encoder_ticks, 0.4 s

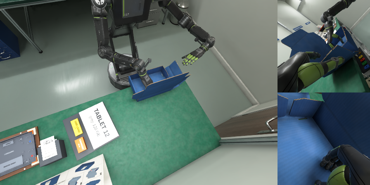R joints 40 12 -43 83 26 -72 16, 553 -30 819, -4 -1 -100, 90 44 -4, 31, tips 15 24 125, 21 70 126, 4 70 125, -12 71 122, -28 72 109. L joints 34 47 -13 66 111 -83 -94, 523 339 923, 33 -40 -85, -10 89 -45, 53, tips 76 -60 103, 23 -124 115, 4 -133 118, -16 -134 108, -38 -121 88. Torso joints 431. Base. Camera 918 -349 1740, -32 23 -92, 37 92 10
2499,2179,1558,2988,2342,1234,2227,31,15,24,125,21,70,126,4,70,125,-12,71,122,-28,72,109,2435,2588,1898,2797,3311,1103,977,53,76,-60,103,23,-124,115,4,-133,118,-16,-134,108,-38,-121,88,431,0,0,2048

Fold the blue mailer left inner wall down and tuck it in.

2496,2174,1550,2964,2341,1234,2224,39,15,24,124,22,85,127,4,70,125,-12,71,122,-28,72,109,2438,2586,1896,2793,3310,1102,977,96,17,12,123,21,-107,124,4,-106,126,-13,-107,121,-29,-106,101,430,0,0,2048
